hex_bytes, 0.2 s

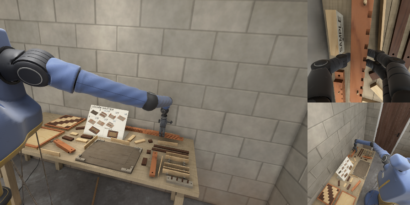R 153 708 1267, 4 99 11, -22 11 -97, 34, tips 0 -28 176, 15 28 178, -15 28 178. Base. Camera 790, 3 29 96, 100 -9 0

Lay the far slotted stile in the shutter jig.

71D991732800800800E0B800800800800800800800800800800800800
